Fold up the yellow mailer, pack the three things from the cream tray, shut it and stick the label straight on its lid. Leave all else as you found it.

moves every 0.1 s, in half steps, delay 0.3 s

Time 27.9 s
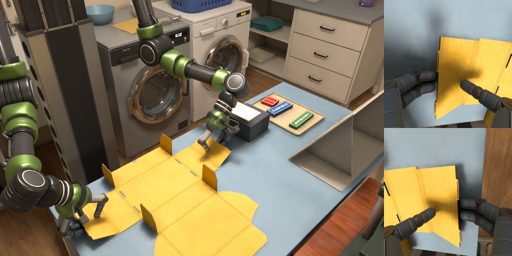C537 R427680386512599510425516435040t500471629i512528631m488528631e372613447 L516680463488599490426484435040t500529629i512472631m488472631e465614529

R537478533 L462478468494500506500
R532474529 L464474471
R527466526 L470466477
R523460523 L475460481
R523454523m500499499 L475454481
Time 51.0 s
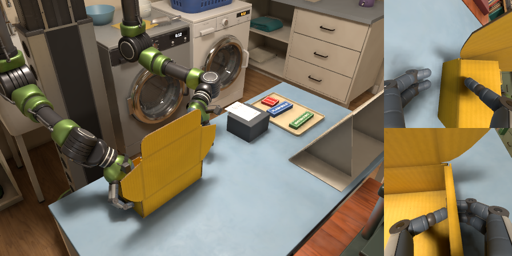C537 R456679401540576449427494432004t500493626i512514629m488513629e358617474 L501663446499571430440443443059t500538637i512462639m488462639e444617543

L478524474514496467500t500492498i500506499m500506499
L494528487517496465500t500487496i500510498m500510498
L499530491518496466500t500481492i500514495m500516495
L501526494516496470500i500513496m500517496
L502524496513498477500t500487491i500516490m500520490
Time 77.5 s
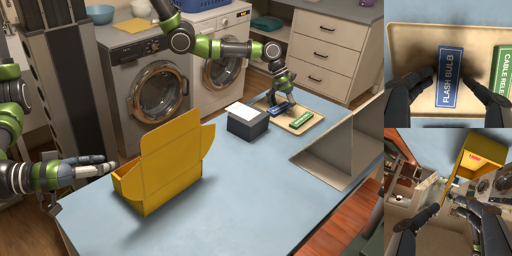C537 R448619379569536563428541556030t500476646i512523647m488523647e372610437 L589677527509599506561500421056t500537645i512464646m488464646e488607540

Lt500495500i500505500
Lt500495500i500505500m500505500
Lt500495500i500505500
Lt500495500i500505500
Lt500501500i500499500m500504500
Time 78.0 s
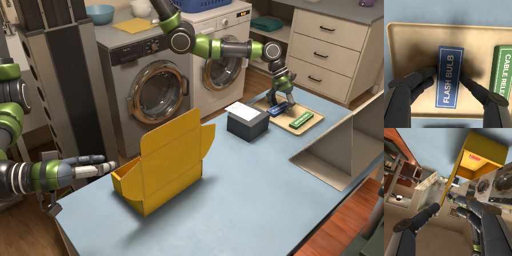C537 R449619379569536563428541556030t500476646i512523647m488523647e372610437 L589677527509599507561500421045t500530645i512471646m488466646e488607540

Lt500501500i500499500m500504500
Lm500504501
Lm500504501
Lm500504500
Lm500505500
Lm500505500
Lm500505500
Lm500505500
Lm500505500
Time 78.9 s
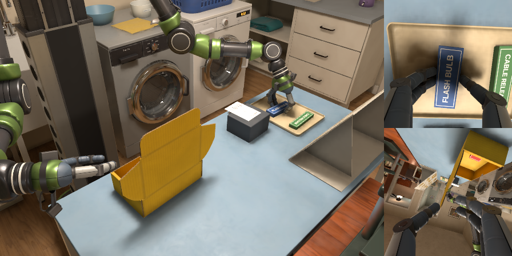C537 R449619379569536563428541556030t500476646i512523647m488523647e372610437 L589677527509599507561500421041t500529646i512471647m488471647e488607540

Lt500498500i500502500m500501500
Lt500494499i500504499m500503499
Lt500491498i500507499m500506499
Lt500491498m500507499
Lt500492498i500507499m500509499
Li500508498
hold
L497502499m500508499
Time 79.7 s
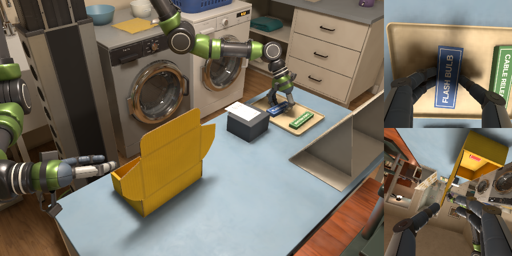C537 R449619379569536563428541556030t500476646i512523647m488523647e372610437 L589677527509599507561500421037t500527645i512472647m488472646e488607540

hold
L497498499
L497482499
L497458499
L491414494
L477380487500504500500
L452370472500518500500
L430382456499536498500
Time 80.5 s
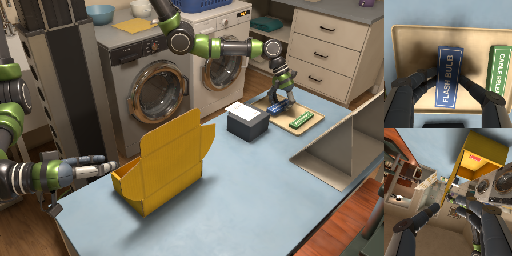C537 R449619379569536563428541556030t500476646i512523647m488523647e372610437 L589673526509599506561500421037t500527645i512473646m488473647e488608540

L401422438501546497500
L383458429501550497500
L370486423501552497500
L366496421499552498500
L365500419499552498500
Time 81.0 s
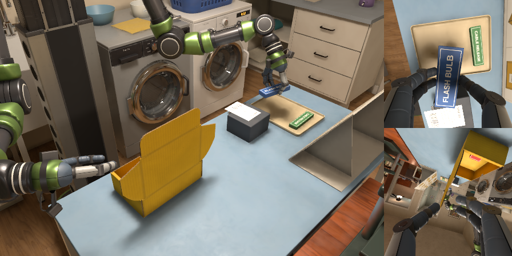C537 R449619379569536563428541556030t500476646i512523647m488523647e372610437 L573649515513599504540499408037t500527645i512473646m488473647e475613539

L367502420499552498500
L367502420499552498500
L367502420499552498500
L365500419498552497500
L366500421498552497500
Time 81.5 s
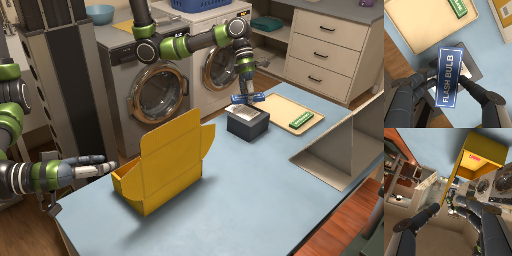C537 R449619379569536563428541556030t500476646i512523647m488523647e372610437 L547648499516599499505498400037t500527645i512473646m488473647e458616539

L366502421499552498500
L369502419499552498500
L371502415499552498500
L377504409498552497500
L385506399499552498500
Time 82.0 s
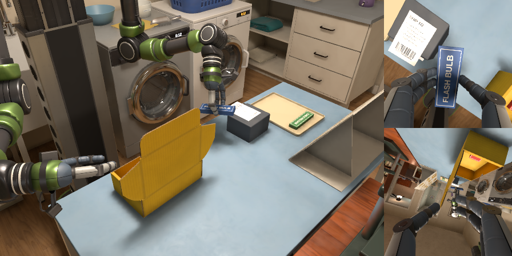C537 R448619379569536563428541556030t500476646i512523647m488523647e372610437 L517649481517598493466499406037t500527645i512473646m488473647e443617543

L394510388499550498500
L405510378499538498500
L413514373497524499500
L422524372
L434534378
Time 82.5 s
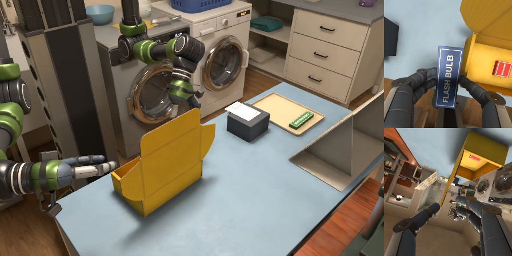C537 R448619379569536563428541556030t500476646i512523647m488523647e372610437 L492650458516598487433501426037t500527645i512473646m488473647e443617546

L456528416
L480516458
hold
hold
hold
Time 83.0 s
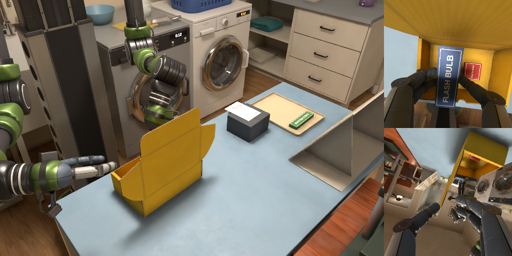C537 R448619379569536563428541556030t500476646i512523647m488523647e372610437 L478655434515598485428501431037t500527645i512473646m488473647e450617533

hold
hold
hold
L501500502
hold
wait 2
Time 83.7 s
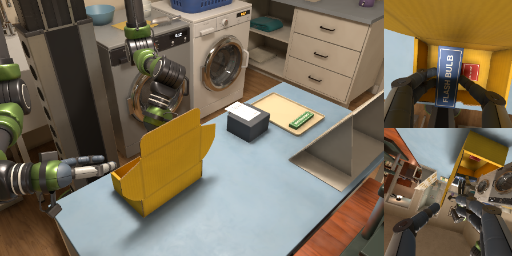C537 R448619379569536563428541556030t500476646i512523647m488523647e372610437 L477656433515598485428500431037t500527645i512473646m488473647e450617533

L504536502
L507574503500502500500
L507604503
L506602501
L503578501
L501546502
L501520502i500506499m500508498
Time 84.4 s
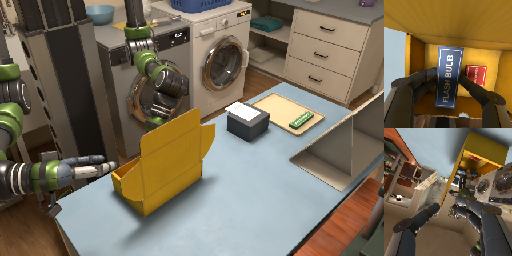C537 R448619379569536563428541556030t500476646i512523647m488523647e372610437 L478666433514598485427500431037t500527645i512473646m488473647e450617533

hold
hold
hold
hold
Lt500496499i500503499m500504499
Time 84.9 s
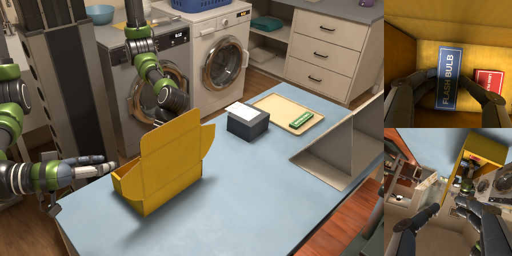C537 R448619379569536563428541556030t500476646i512523647m488523647e372610437 L479677433515598485427500432037t500527645i512473647m488473646e450616533

Lt500499500i500499500m500500501
Lt500501500i500498500m500498500
Lt500503500i500497500m500497500
Lt500504500i500496500m500496500
hold
Lm500496501
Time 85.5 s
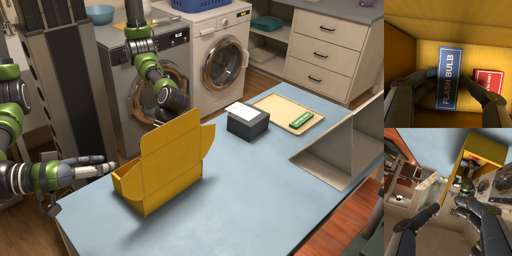C537 R448619379569536563428541556030t500476646i512523647m488523647e372610437 L479677433515598485427500432040t500529645i512472647m488472646e450617533

Lm500495501
L499498503
L499496503m500495501
L498476504
L497444502
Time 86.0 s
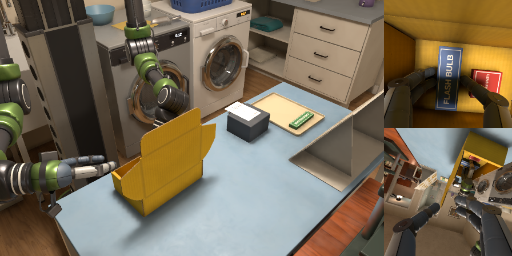C537 R448619379569536563428541556030t500476646i512523647m488523647e372610437 L479677433515598485427500432046t500532645i512468647m488470646e450617533

L494416502m500501500
L492402503
L498400523t500497500i500504500m500505500
L509398557i500503500m500502500
L530416593501492502500i500503500m500503500
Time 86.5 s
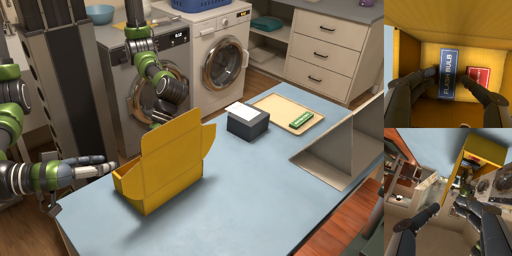C537 R448619379569536563428541556030t500476646i512523647m488523647e372610437 L478667433515598484427500432048t500532645i512468647m488467647e450617533

L556446614501478502500t500497500i500502500m500502500
L579476623502464503500t500494499i500505499m500505499
L593492621501456504500t500499500i500501500m500501500
L604496613501450504500t500502500
L617498600501448502500m500499500
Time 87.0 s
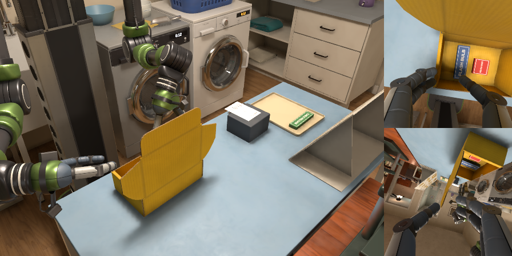C537 R448619379569536563428541556030t500476646i512523647m488523647e372610437 L484649449515598485433499426041t500529645i512472647m488471647e447617541

L628498583501448502500i500499500
L638500567502448503500i500499500
L646500557502448503500
L648502553502448503500
L650502552501448502500
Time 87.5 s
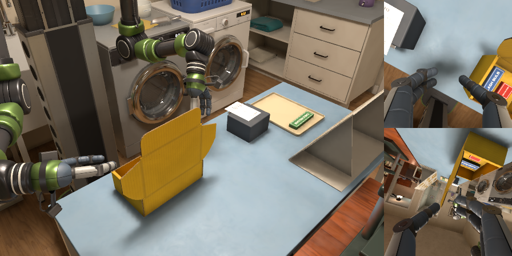C537 R448619379569536563428541556030t500476646i512523647m488523647e372610437 L509648471516598491464497407040t500529645i512472647m488472646e441617546

L649500550501448502500
L650498549501446502500
L649498550501446502500
L649500547501448502500
L649500547501448502500
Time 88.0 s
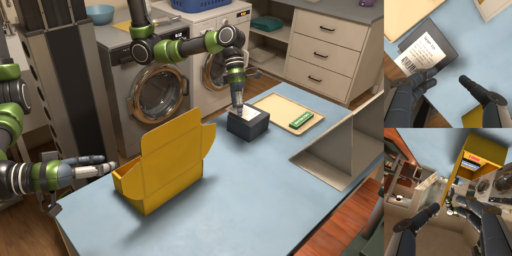C537 R449619379569536562428541556030t500476646i512523647m488523647e372610437 L542648483514599498504498400041t500530645i512472647m488472646e455616537

L650500549501448502500
L649498550501448502500
L646508549500448500500
L640526551500448500500
L628554552500458500500
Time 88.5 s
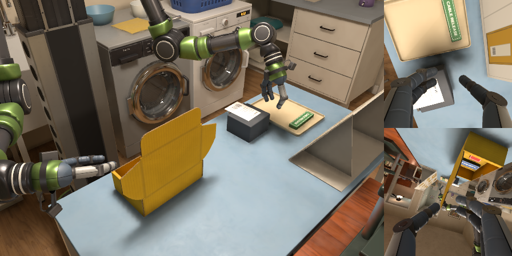C537 R449619379569536562428541556030t500476646i512523647m488523647e372610437 L575649494511599504543499410041t500530645i512472647m488472646e477611532

L611582551500474500500
L579582543
L542554527501496497500
hold
hold
